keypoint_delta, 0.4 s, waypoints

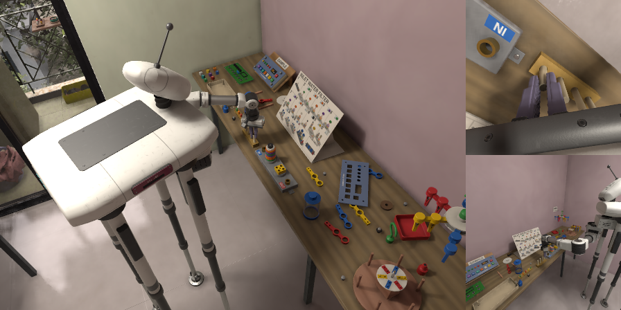R -9 1259 1413, 0 100 1, -95 0 30, 11. Base. Camera 1334, -7 70 71, 100 10 0

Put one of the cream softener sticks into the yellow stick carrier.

R500433499491499503509499498
